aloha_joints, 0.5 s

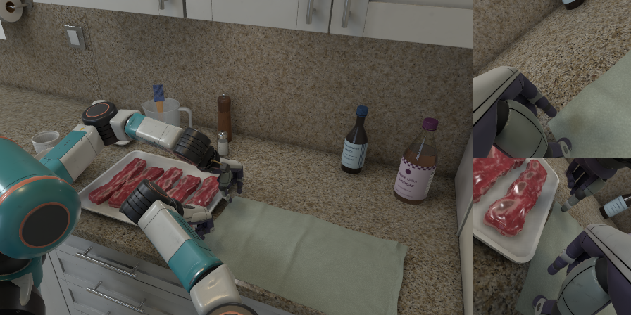R joints 108 22 -79 127 -116 90 -116, 440 65 39, 14 -11 -98, 80 59 5, 15, tips 15 24 122, 15 71 123, 6 36 87, -8 31 78, -19 33 70. L joints 117 52 -95 113 65 -87 96, 594 206 37, 10 -14 -99, -84 -54 -1, 14, tips 15 -24 122, 15 -70 123, 6 -36 87, -9 -31 78, -18 -32 70. Torso joints 243. Camera 282 -596 698, 31 79 -53, 93 -37 0
[2.048, 0.910, -1.657, 1.966, 1.136, -1.521, 1.675, 0.16, 0.015, -0.024, 0.122, 0.015, -0.070, 0.123, 0.006, -0.036, 0.087, -0.009, -0.031, 0.078, -0.018, -0.032, 0.070, 1.892, 0.386, -1.377, 2.215, -2.019, 1.567, -2.017, 0.16, 0.015, 0.024, 0.122, 0.015, 0.071, 0.123, 0.006, 0.036, 0.087, -0.008, 0.031, 0.078, -0.019, 0.033, 0.070, 0.243]

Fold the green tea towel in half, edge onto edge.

[2.007, 0.920, -1.668, 1.980, 1.107, -1.498, 1.694, 0.15, 0.015, -0.024, 0.121, 0.015, -0.070, 0.122, 0.006, -0.036, 0.087, -0.009, -0.032, 0.078, -0.018, -0.032, 0.070, 1.854, 0.384, -1.419, 2.233, -2.080, 1.553, -1.994, 0.16, 0.015, 0.024, 0.122, 0.015, 0.071, 0.123, 0.006, 0.036, 0.087, -0.008, 0.032, 0.077, -0.018, 0.033, 0.071, 0.243]
